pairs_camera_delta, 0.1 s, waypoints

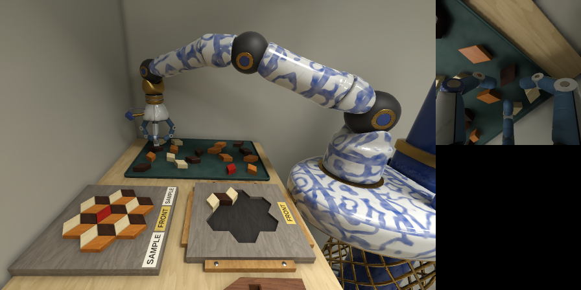R -223 -11 737, -5 91 41, -17 -41 89, 43, tips 0 -29 133, 25 15 133, -26 15 133. Base. Camera 338, 5 -91 -41

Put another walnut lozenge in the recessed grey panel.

position x=+1 y=+17 z=+7 rotation rx=-0.1 ry=-0.6 rz=+0.3 grip=-1 thumb thumb_x=+0 thumb_y=+0 thumb_z=+0 index index_x=+0 index_y=+0 index_z=-1 middle middle_x=+0 middle_y=+0 middle_z=+0 | base forward=+0 left=+1 turn_left=+0.0
